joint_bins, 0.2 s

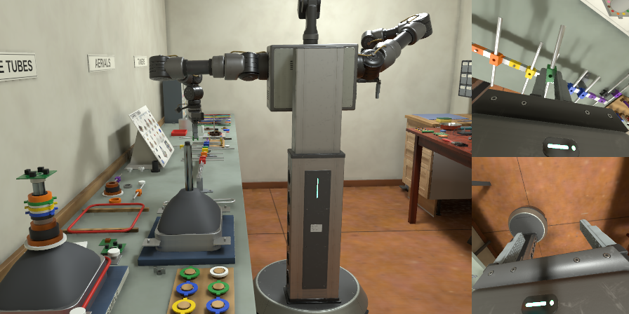R joints 136 53 -128 132 -73 20 156, 397 -357 313, 0 -1 -100, 11 -99 1, 110. L joints 69 92 -82 128 -79 -7 49, 281 519 146, 0 0 -100, 97 23 0, 17. Torso joints 755. Base. Camera -1772 338 516, 97 -1 -23, -1 -100 -2

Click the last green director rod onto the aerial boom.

128 128 128 128 128 128 128 255 128 101 131 126 119 123 127 0 128 128 128 128
